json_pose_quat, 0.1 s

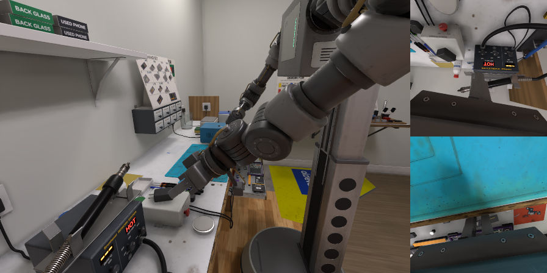R 301 -175 33, 0 0 -100, -5 -100 0, 10. L 474 462 259, 75 -6 -66, 19 97 13, 0. Base. Camera 329 843 528, 16 -94 -30, -99 -16 -3
{"right": {"position": [0.301, -0.175, 0.033], "rotation": [0.002, 1.000, -0.026, 0.000], "gripper": 0.010}, "left": {"position": [0.474, 0.462, 0.259], "rotation": [0.409, 0.113, 0.905, 0.020], "gripper": 0.000}, "base": [0.000, 0.000, 0.000]}

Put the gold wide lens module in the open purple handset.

{"right": {"position": [0.301, -0.175, 0.036], "rotation": [0.002, 1.000, -0.026, 0.001], "gripper": 0.007}}
